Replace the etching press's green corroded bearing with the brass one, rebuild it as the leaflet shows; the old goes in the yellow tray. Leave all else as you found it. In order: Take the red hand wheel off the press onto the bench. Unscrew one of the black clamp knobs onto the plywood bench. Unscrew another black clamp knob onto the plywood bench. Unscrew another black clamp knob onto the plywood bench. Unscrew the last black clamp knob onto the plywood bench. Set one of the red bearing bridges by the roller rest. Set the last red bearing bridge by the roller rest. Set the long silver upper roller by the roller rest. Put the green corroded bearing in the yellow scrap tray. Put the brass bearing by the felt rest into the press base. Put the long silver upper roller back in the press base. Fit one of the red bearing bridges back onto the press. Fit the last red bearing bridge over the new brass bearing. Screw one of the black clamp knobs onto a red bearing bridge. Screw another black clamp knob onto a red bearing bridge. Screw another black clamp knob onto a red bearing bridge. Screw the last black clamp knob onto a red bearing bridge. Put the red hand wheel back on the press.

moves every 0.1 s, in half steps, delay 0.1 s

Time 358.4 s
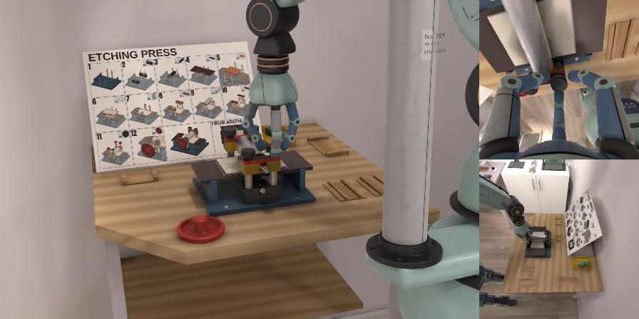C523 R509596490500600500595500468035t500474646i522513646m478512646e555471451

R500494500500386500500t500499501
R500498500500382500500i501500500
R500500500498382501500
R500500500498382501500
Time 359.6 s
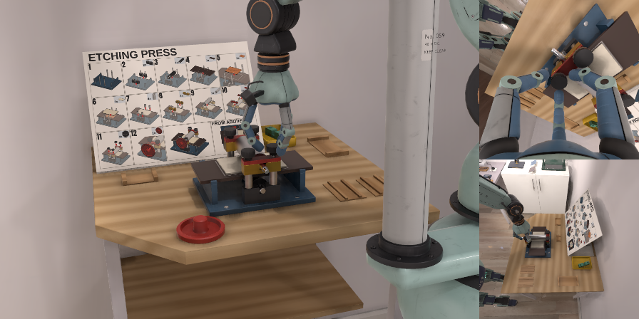C523 R509595490500600500438500578038t500473647i523513646m477513647e556470450

R500500500500382500500
R500500500499384498500
R500500500499384498500
R500500500500382500500
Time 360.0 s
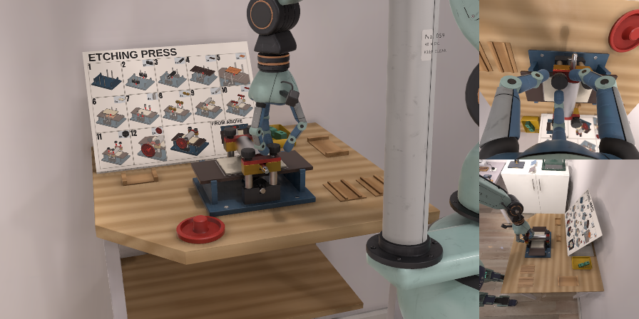C523 R509595490500600500401500489038t500473647i523513646m477513647e556470450

R500500500498382501500
R500500500498382501500
R500500500500382500500
R500500500500382500500
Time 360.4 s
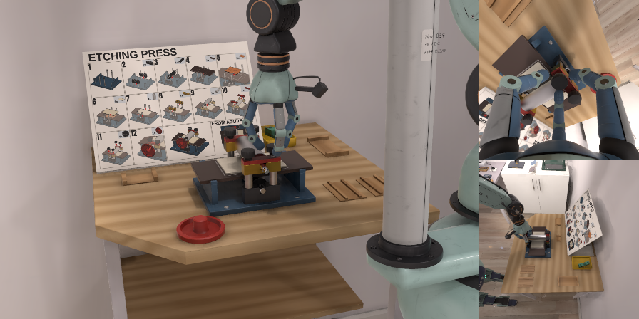C523 R509595490500600500447500415038t500473647i523513646m477513647e556470451

R500502500500382500500
R500504500500382500500t500505500i496498500m505498500
R500504500500384500500
R500504500500390500500t500506500i496498500m505497500
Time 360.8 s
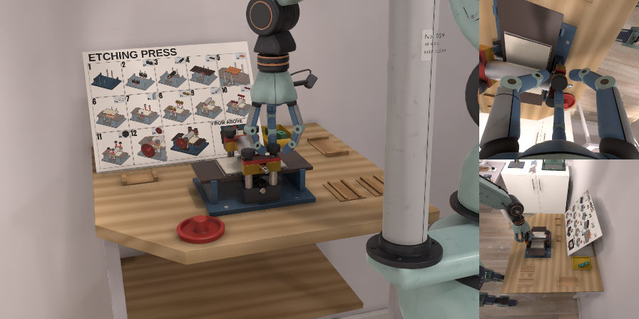C523 R509596490500600500533500406031t500477647i521512647m480512647e555470451

R500504500500430500500t500504500i496498500m504498500
Rt500503499i497498499m504498499
Rt500506497i493496497m508495496
Ri493496497
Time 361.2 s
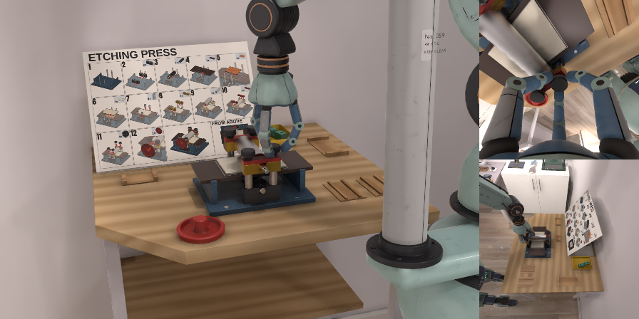C523 R509596490500600500560500420024t500480646i517510646m482510647e555471451

R500500500500508500500
R500498500500550500500t500506498i493496497m509495496
R500498500500594500500
R500500500500612500500t500507497i491497496m509494495
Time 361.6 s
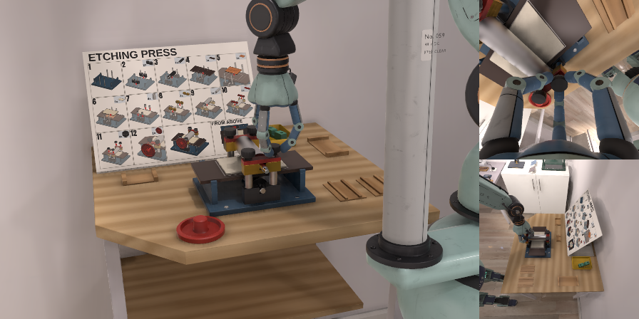C523 R509596490500600500527500404023t500481646i517508646m484511646e555471451

R500500500500616500500t500508496i490497495m510492494
R500498500502620499500t500509496i488496495m511491494
R500498500502618499500i487496494
R500498500500618500500
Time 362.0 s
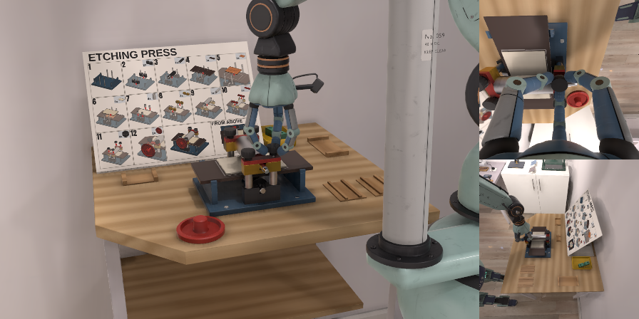C523 R509597490500600501451501413022t500481646i517508646m484510646e555471451

R500498500500618500500
R500500500500618500500
R498500501500616500500
R499498503502618499500
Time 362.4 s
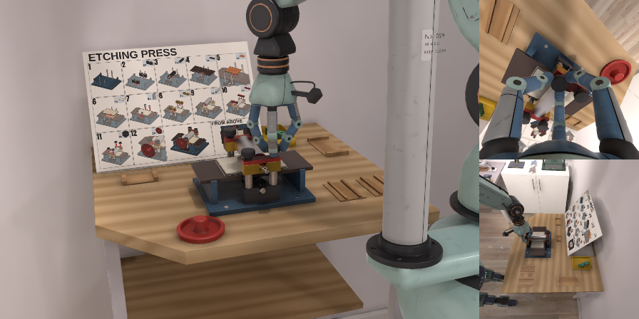C523 R509597490500600500401500484022t500481646i517508645m484510646e555471451

R499498503502620499500
R501500502501618502500
R501500502501618502500i487497495m511491494
R501498502500618500500
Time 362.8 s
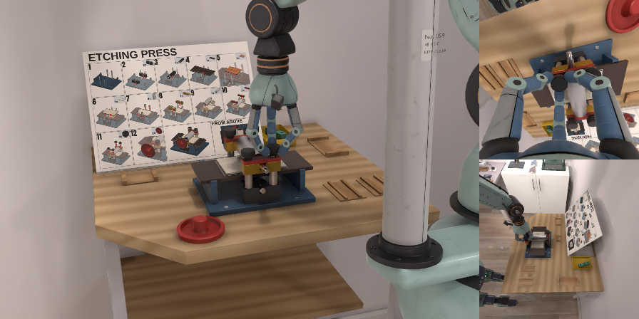C523 R509597490500600500426500567022t500481646i517508645m484510646e555471451

R501498502500618500500
R501500502502618499500
R501500502502616499500i487498494m511491494
R501498502500618500500
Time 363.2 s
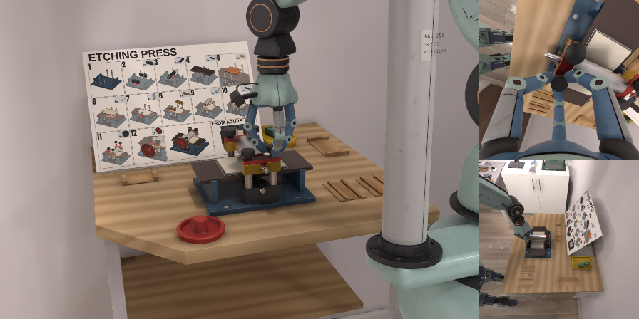C523 R509597490500600500506500600022t500481646i517508646m484510646e555471451

R501498502500620500500
R503500501500620500500
R503500501502618499500
R503498501502618499500
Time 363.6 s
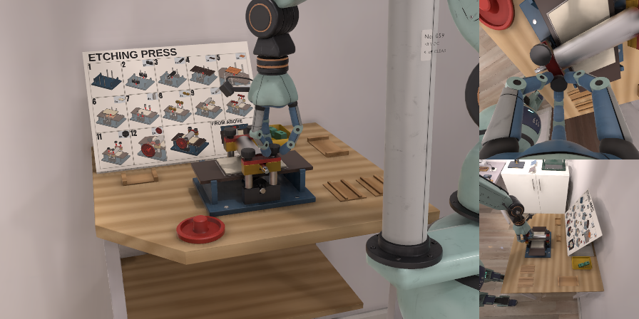C523 R509597490500600500583500556022t500481646i516509645m483509646e555471451

R502500499500616500500t500507497i491498496m509493495
R502500499500618500500t500502499i497499499m503498499
R500498500502608499500t500499500i501500500m499501500
R500500500502568499500t500497500i503502500m497502500
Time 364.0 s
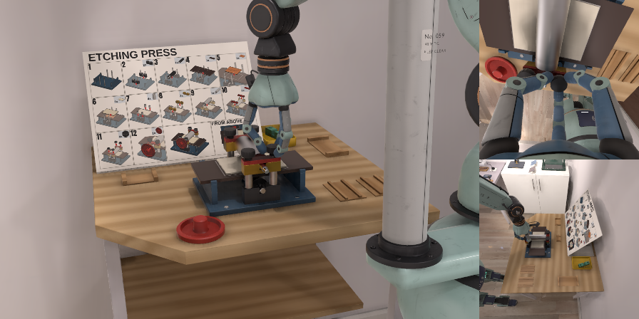C523 R509597490500600500596500472023t500480646i517509645m482509647e555471451

R500500500500524500500t500495500i504503500m496502500
Rt500494500i505505500m494503499
Ri504503501m496502500
R500500500500492500500
